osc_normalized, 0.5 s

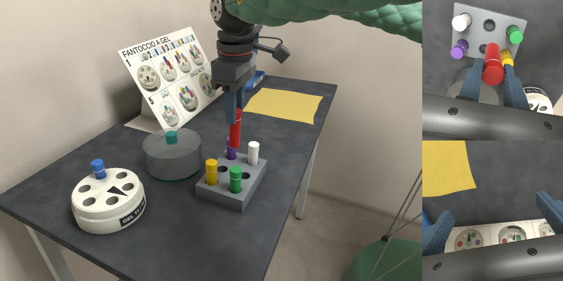R 759 26 229, 0 0 -100, 0 100 0, 110. L 695 389 206, 0 -1 -100, 11 99 -1, 25. Base. Camera 540 896 474, 32 -78 -53, -93 -37 -3

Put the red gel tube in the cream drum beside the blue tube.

[0.005, 0.002, -0.003, 0.000, 0.000, 0.000, -1.00, 0.641, 0.303, 0.022, 0.000, 0.000, 0.000, 0.61, 0.000, 0.000, 0.000]
